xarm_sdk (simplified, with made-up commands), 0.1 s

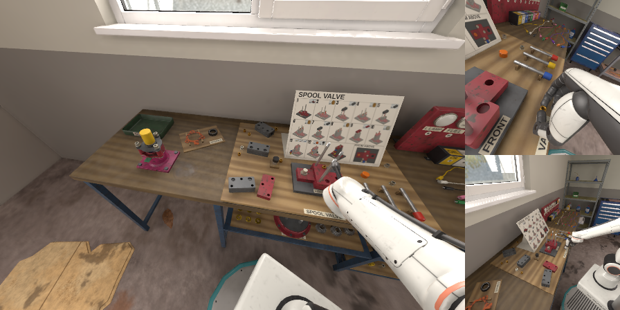R 465 -10 13, 26 10 -96, 42 -91 2, 0, tips 25 50 154, 26 81 156, 9 61 100, -14 57 89, -30 56 80. Base. Camera 6 203 607, 56 40 -73, 58 -82 0
arm.set_servo_cartesian([465.2, -9.7, 12.9, 178.8, -15.9, 24.9])
arm.set_gripper_position(1)
arm.move_thumb(24.8, 49.6, 153.6)
arm.move_index(25.8, 80.9, 155.9)
arm.move_middle(9.0, 61.4, 99.9)
arm.move_ring(-13.8, 57.1, 88.7)
arm.move_little(-29.6, 56.4, 79.9)
base.move(0.0, 0.0, 0.0)

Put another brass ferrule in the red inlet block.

arm.set_servo_cartesian([465.3, -9.7, 12.9, 178.8, -15.9, 24.9])
arm.set_gripper_position(0)
arm.move_thumb(25.6, 62.4, 148.7)
arm.move_index(27.9, 69.5, 149.8)
arm.move_middle(8.9, 61.3, 96.1)
arm.move_ring(-13.8, 58.2, 84.7)
arm.move_little(-28.7, 56.8, 76.9)
base.move(0.0, -0.2, 0.0)
